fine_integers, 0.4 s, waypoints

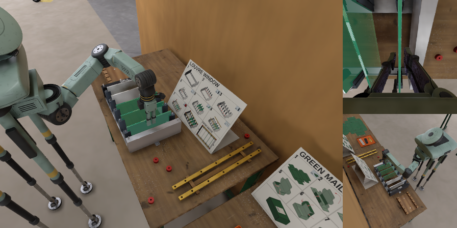R 619 -191 109, 0 -1 -100, 0 -100 1, 20. Base. Camera 390 -849 871, 32 61 -72, 88 -47 0
61912,-19071,10905,31357,-36,-62,2002,0,0,0

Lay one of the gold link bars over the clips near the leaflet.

61976,-19146,12780,31376,-33,-64,2000,18,-11,0
